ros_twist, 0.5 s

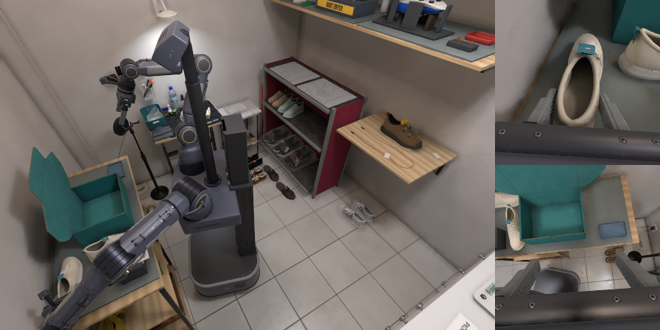R 338 -214 474, 48 13 -87, 27 -96 0, 110. L 605 373 59, 35 -74 -58, -90 -43 0, 58. Base. Camera -74 868 1094, -11 -70 -70, -98 19 -4

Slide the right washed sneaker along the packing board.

right_twist: {linear: {x: 0.000, y: 0.000, z: 0.000}, angular: {x: 0.00, y: 0.00, z: 0.00}}
right_gripper: {position: 0.110}
left_twist: {linear: {x: -0.001, y: 0.002, z: 0.004}, angular: {x: 0.00, y: 0.00, z: 0.00}}
left_gripper: {position: 0.042}
cmd_vel: {linear: {x: 0.000, y: 0.000}, angular: {z: 0.000}}
